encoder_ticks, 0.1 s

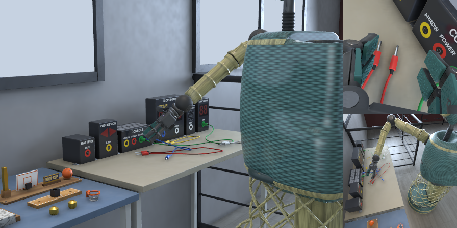R joints 112 29 42 105 61 3 43, 798 22 85, 36 66 -66, 87 -49 0, 70. Torso joints 622. Base. Camera -850 1317 515, 74 -65 -15, -66 -75 0
3318,2374,2528,3242,2739,2081,2543,70,622,0,0,2048

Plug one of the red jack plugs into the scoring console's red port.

3317,2374,2528,3241,2738,2081,2543,70,622,0,0,2048
